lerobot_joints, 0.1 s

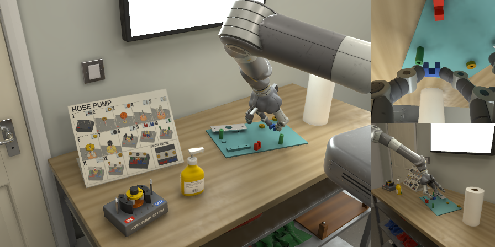R joints -50 72 -61 106 46 40 -55, 613 -85 920, 12 -45 -88, 97 23 2, 22, tips 0 -26 175, 30 95 177, 0 20 178, -30 106 171. Torso joints 877. Base. Camera -308 716 1535, 80 -38 -46, -44 -90 -1
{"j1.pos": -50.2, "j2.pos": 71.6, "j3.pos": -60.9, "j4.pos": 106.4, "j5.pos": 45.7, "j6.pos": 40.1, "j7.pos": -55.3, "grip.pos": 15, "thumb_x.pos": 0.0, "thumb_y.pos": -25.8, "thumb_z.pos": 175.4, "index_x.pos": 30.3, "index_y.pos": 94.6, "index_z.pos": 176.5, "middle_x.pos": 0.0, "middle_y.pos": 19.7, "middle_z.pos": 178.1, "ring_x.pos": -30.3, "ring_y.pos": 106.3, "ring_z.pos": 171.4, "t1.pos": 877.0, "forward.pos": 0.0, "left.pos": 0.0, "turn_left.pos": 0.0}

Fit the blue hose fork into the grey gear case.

{"j1.pos": -49.1, "j2.pos": 75.6, "j3.pos": -64.1, "j4.pos": 102.2, "j5.pos": 41.8, "j6.pos": 48.9, "j7.pos": -47.9, "grip.pos": 5, "thumb_x.pos": 0.0, "thumb_y.pos": -19.1, "thumb_z.pos": 173.6, "index_x.pos": 30.3, "index_y.pos": 95.2, "index_z.pos": 176.1, "middle_x.pos": 0.0, "middle_y.pos": 9.4, "middle_z.pos": 174.6, "ring_x.pos": -30.3, "ring_y.pos": 108.2, "ring_z.pos": 170.5, "t1.pos": 877.0, "forward.pos": 0.0, "left.pos": 0.0, "turn_left.pos": 0.0}
